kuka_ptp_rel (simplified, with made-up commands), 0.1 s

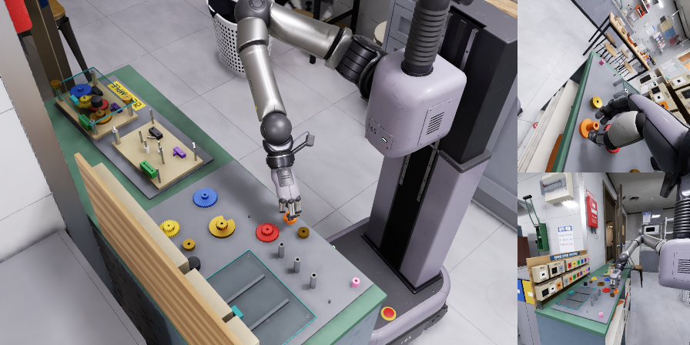R joints 122 45 45 132 -93 -24 10, 365 -6 45, 0 0 -100, 31 95 0, 20, tips 12 24 105, 20 56 106, 5 56 105, -8 34 55. Torso joints 656. Base. Camera 845 648 1054, -35 -58 -74, -85 52 0

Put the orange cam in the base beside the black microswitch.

PTP_REL {A1 -0.12, A2 -0.12, A3 -0.08, A4 -0.01, A5 -0.40, A6 0.12, A7 0.35}
GRIP(10.1)
SET_thumb({thumb_x -0.6, thumb_y 2.4, thumb_z 0.0})
SET_index({index_x 0.2, index_y -1.8, index_z 0.1})
SET_middle({middle_x 0.0, middle_y -2.3, middle_z 0.1})
